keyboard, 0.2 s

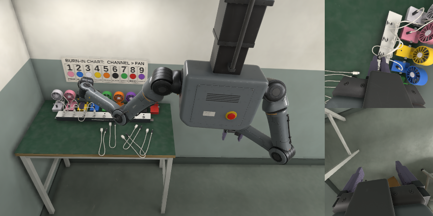R 527 1072 1035, 0 100 0, 100 0 -4, 94. L -472 982 1179, -31 95 6, -11 -10 99, 11. Base. Camera 1133, 4 63 77, 100 -7 0

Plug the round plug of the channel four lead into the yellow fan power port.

L> a4 r2 w7 k1 e7 j2 x11
